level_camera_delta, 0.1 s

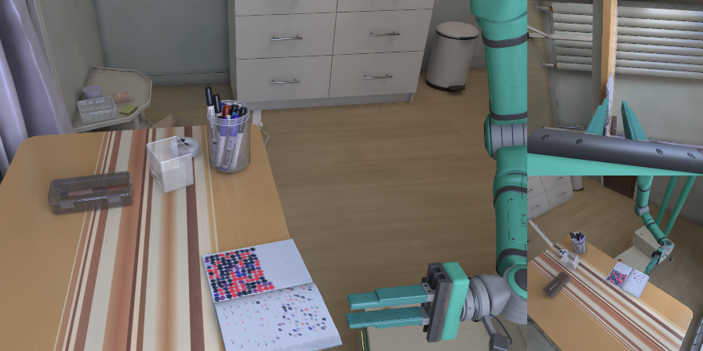R 150 623 517, -99 3 -11, -4 -100 7, 30. Camera 648, 1 58 82, 100 -1 0

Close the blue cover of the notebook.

R488519499507488504500
